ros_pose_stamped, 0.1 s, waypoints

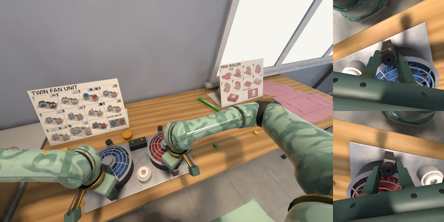R 328 -133 892, 0 0 -100, -41 91 0, 35. L 328 127 892, 1 0 -100, 60 80 0, 35. Base. Camera 144 -28 1383, 70 -25 -67, -34 -94 0
right_pose: {position: {x: 0.3281, y: -0.1329, z: 0.8920}, orientation: {x: -0.212, y: 0.977, z: 0.002, w: 0.000}}
right_gripper: {position: 0.0348}
left_pose: {position: {x: 0.3280, y: 0.1269, z: 0.8923}, orientation: {x: 0.318, y: 0.948, z: 0.001, w: 0.003}}
left_gripper: {position: 0.0351}
base: {forward: 0.0000, left: 0.0000, turn_left: 0.000}

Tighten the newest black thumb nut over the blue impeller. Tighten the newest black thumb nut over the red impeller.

right_pose: {position: {x: 0.3280, y: -0.1329, z: 0.8918}, orientation: {x: -0.453, y: 0.892, z: 0.002, w: 0.000}}
left_pose: {position: {x: 0.3278, y: 0.1271, z: 0.8925}, orientation: {x: 0.064, y: 0.998, z: -0.001, w: 0.003}}
base: {forward: -0.0003, left: 0.0004, turn_left: 0.001}
